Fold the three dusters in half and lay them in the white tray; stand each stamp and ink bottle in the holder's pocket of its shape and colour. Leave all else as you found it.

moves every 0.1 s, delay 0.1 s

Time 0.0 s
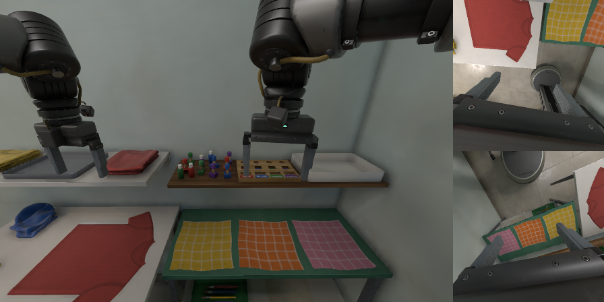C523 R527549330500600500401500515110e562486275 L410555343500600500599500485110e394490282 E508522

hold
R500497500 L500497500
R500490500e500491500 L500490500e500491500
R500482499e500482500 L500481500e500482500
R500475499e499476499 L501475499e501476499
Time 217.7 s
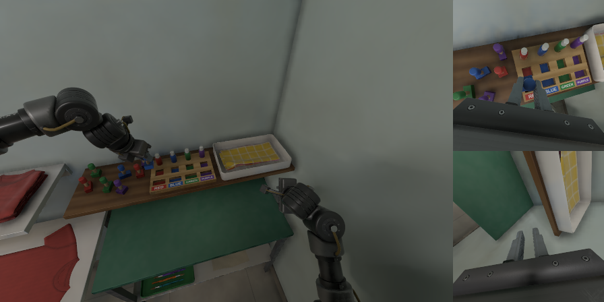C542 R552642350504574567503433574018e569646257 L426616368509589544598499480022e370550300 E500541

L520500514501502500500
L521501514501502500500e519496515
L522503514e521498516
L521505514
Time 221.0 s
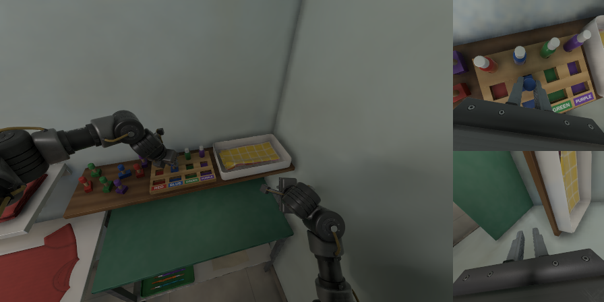C542 R552642350503574567504433574018e568646257 L443636380513589544597498477022e387562313 E500541

hold
hold
L500503499499500499516
hold
hold
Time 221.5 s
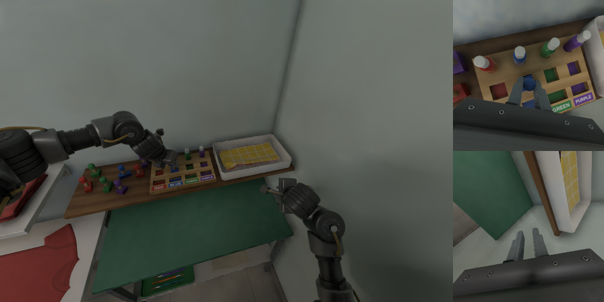C542 R552642350503574567503433574018e569646257 L443636380513589544597497477022e387562313 E500541

L500501500500500500500
hold
hold
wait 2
L500497500
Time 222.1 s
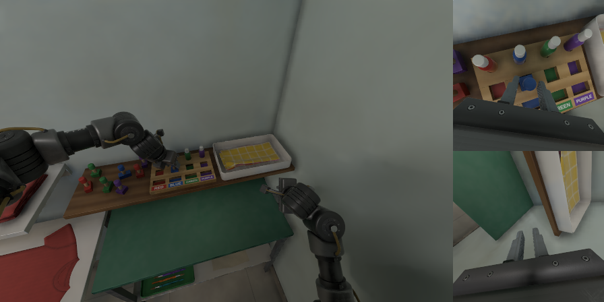C542 R552642350503574567504433574018e569646257 L443637380513589543597497477038e387562312 E500541

L500491500
L500484500
L500478500500501501500
L496476498500503501500
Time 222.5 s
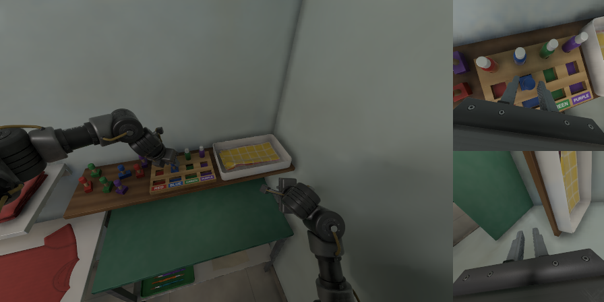C542 R552642350503574567503433574018e569646257 L443634380513589543597497477038e386560312 E500541

L491479494500506502500
L483483491501507502500
L478487489501505501500
L476491488500503500500
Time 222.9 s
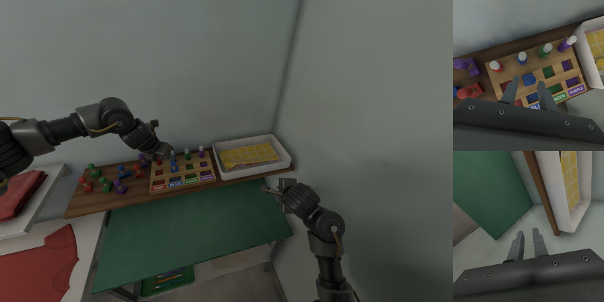C542 R552642350503574567504433574018e569646257 L439625378514589543595499470038e382555310 E500541

L476495487499503500500
L477498487500504500500
L477499487500504500500e479497481
L476500487500504500500
